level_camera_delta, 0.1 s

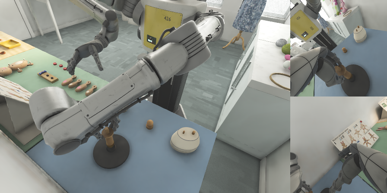R -228 350 529, 15 43 -89, -99 7 -14, 104, tips 9 -10 133, 25 112 135, 7 113 135, -11 113 131. L -111 460 300, 0 100 0, -63 0 -78, 35, tips 15 -26 134, 25 -77 135, 6 -77 135, -11 -70 131. Base. Camera 602, 4 68 73, 100 -5 0

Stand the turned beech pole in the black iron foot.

R500500500500500500500 L501504500498500502485t501483496i499512497m500506498 B500500500
